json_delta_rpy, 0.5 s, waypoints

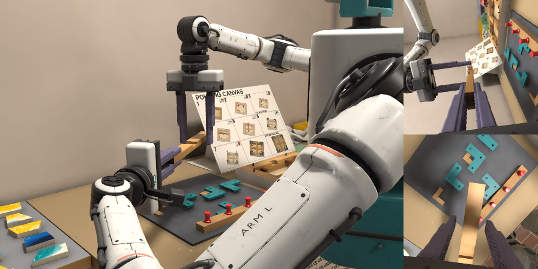R 430 -220 220, 0 0 -100, -100 0 0, 56. L 430 -76 215, 0 -100 0, -1 0 -100, 13. Base. Camera 104 704 458, 31 -92 -23, -95 -32 -2

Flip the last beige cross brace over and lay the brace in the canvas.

{"right": {"position": {"x": 0.0, "y": 0.1, "z": 0.2}, "rotation": {"roll": -0.1, "pitch": 0.0, "yaw": 0.0}}, "left": {"rotation": {"roll": -0.6, "pitch": -43.3, "yaw": 0.2}, "grip": 0.00}}
